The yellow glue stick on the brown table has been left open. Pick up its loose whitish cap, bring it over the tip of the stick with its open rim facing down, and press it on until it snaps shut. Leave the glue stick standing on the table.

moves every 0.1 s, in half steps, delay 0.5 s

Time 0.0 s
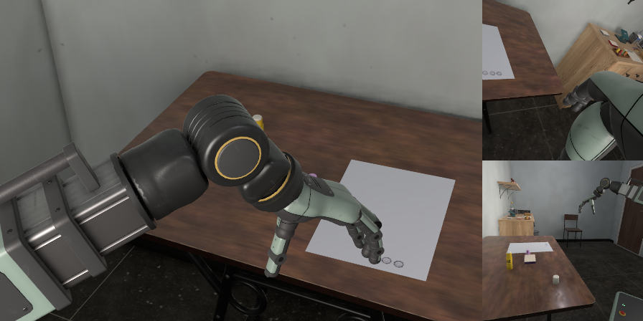C535 R514645407500600500595500533096t515488623i521606624m504606625r487607622e467602385

hold
R497502507500496500500t500503501i500497501m500496500r500496500
R490506522500490500500t500507501i500493501m500493500r500493500
R477514544500484500500t500510501i500490501m500490500r500490500
R464522567500480500500t500511500i500490500m500489500r500490500
R452528588502476501500t500510500i500490500m500489500r500489500
R445532602503474499500t500510500i500490500m500489500r500490500
R439534611503470499500t500514501m500496500r500494500
R437536614503470499500t500502500i500501500r500499500
R436534616502468501500t500501500i500499500m500498500r500498500
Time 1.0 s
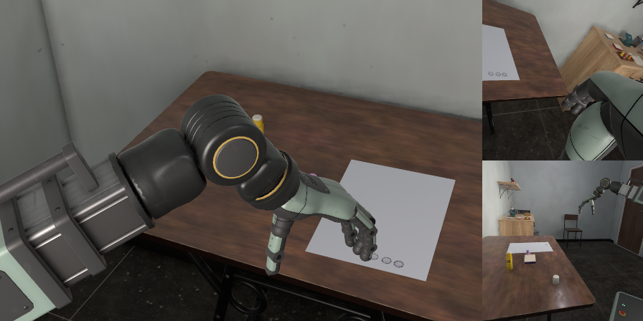C535 R513646410500600500593500537089t515495624i521598626m504600625r487600622e467603387

R439536615502466501500t501512499i500491500m500494500
R439534615504464502500t502528496i500482499m500490499
R439536615504464502500t500497500i500501500m499500500
R437536614504464502500m500503500
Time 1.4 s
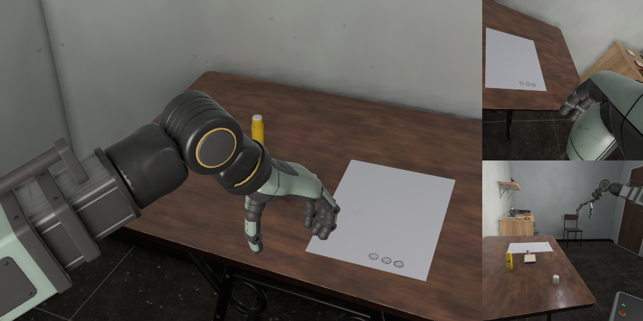C535 R502652429501600500585499552062t515510625i521586626m504587625r488587622e459609400

R439536615503462499500
R439536615503462499500
R438534617503462499500
R438534617504464502500
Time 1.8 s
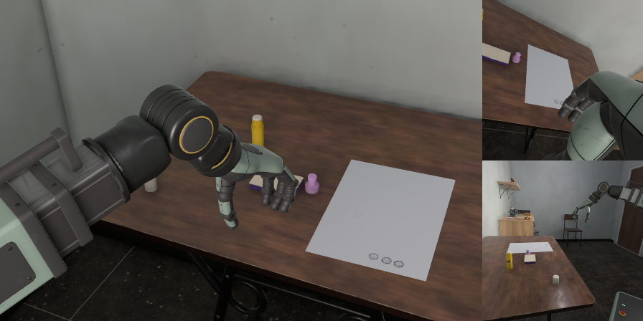C535 R491659449501600501573499568037t516526623i521575625m504580625r488586622e454613412

R439536615504464502500
R439536615504466502500
R439536615502466501500
R439536615502468501500
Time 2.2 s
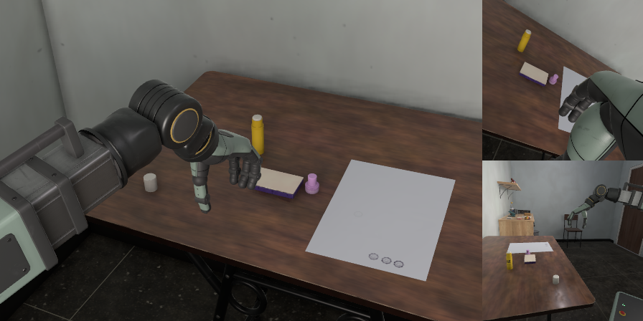C535 R481665469501600502556498583062t515509625i521585626m504585625r488586622e451619426

R439538615502470501500
R440542613504474502500
R438544612504476502500
R442548608503478499500
